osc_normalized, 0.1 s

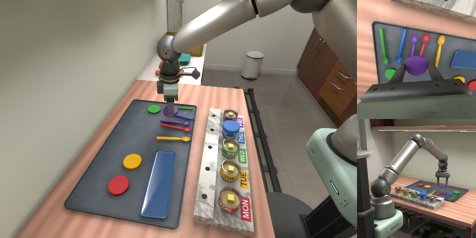R 649 -101 88, 1 0 -100, -21 98 0, 59. Base. Camera 549 442 491, 10 -77 -63, -99 -13 1

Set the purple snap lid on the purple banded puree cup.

[-0.140, -0.016, 0.031, -0.012, 0.004, -0.027, 0.01, 0.000, 0.000, 0.000]
